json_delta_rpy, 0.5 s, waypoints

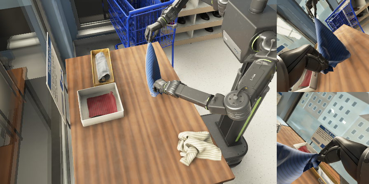R 510 -236 1111, 43 28 -86, 81 32 50, 0, tips 13 30 106, 16 42 105, 2 40 106, -11 39 102, -23 40 91. L 514 41 971, 9 -26 -96, -30 91 -28, 0, tips 13 -31 105, 21 -38 104, 5 -39 106, -11 -38 103, -24 -40 92. Base. Camera 770 876 1906, -11 -67 -74, -98 19 -3

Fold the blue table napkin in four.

{"right": {"position": {"x": -1.9, "y": -6.2, "z": 0.1}, "rotation": {"roll": 0.0, "pitch": 0.1, "yaw": 5.9}, "thumb": {"thumb_x": 2.7, "thumb_y": 25.5, "thumb_z": -10.9}, "index": {"index_x": 0.3, "index_y": -14.1, "index_z": -6.2}, "middle": {"middle_x": 2.2, "middle_y": -8.2, "middle_z": -4.6}, "ring": {"ring_x": 0.0, "ring_y": 0.7, "ring_z": 0.0}, "little": {"little_x": 0.1, "little_y": 0.0, "little_z": 0.0}}, "left": {"position": {"x": -10.5, "y": 36.5, "z": 49.5}, "rotation": {"roll": -4.8, "pitch": -1.3, "yaw": 1.3}, "thumb": {"thumb_x": 1.4, "thumb_y": -20.5, "thumb_z": -8.2}, "index": {"index_x": -4.5, "index_y": 8.3, "index_z": -3.7}, "middle": {"middle_x": -0.9, "middle_y": 6.8, "middle_z": -3.9}, "ring": {"ring_x": 0.0, "ring_y": -0.4, "ring_z": 0.0}, "little": {"little_x": 0.2, "little_y": -0.9, "little_z": 0.0}}, "base": {"forward": 0.1, "left": 0.1, "turn_left": 0.0}}
